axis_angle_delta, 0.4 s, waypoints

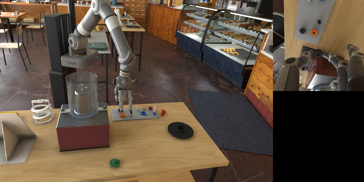R 505 -363 148, -12 -12 -99, 65 -76 2, 21, tips 0 -23 175, 30 99 175, 0 21 178, -30 102 174. Base. Camera 800 -1384 787, -16 87 -47, 97 21 6

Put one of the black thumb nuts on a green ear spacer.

position: -3.9 -8.5 6.3; rotation: -0.02 0.03 -1.00 11.4; gripper: 0.8; thumb: 0.0 0.7 -0.2; index: 0.0 0.0 0.0; middle: 0.0 -1.1 -0.3; ring: 0.0 0.6 -0.4
base: 0.1 0.0 0.0
